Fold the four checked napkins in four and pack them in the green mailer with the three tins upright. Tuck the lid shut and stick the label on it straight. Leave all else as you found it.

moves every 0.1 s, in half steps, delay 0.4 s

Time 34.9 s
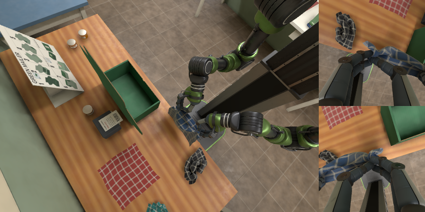C570 R547675308473594480462509592000t500496641i512504644m488506645e627654373 L569675277473594480423491563000t500505641i512495645m488495644e677658269

R459536471 L460534468
R459536471 L460536468
R459538471 L460538468
R459540471 L461540470
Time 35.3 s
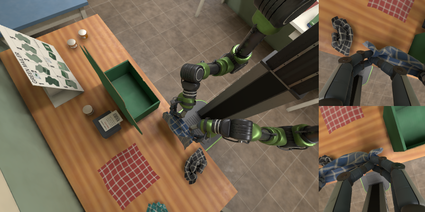C570 R539681302473594480462509592000t500496641i512504644m488506645e619656370 L562681272473594480423491563000t500505641i512495645m488495644e672659270

R460540472 L462540471
R463538473 L465540472
R464538475 L465538472
R467538476 L467540473
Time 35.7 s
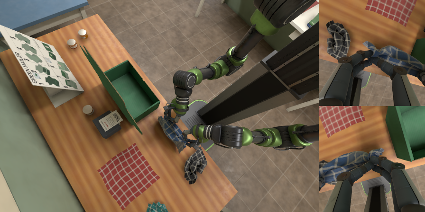C570 R533687297473594480462509592000t500496641i512504644m488506645e613658366 L555687267473594480423491563000t500505641i512495645m488495644e667659271

R467538476500500500500 L467540473500500500500
R467538478502500499500 L470540474501500497500
R469538477503500496500 L470538474
R471536481 L472536478503500496500
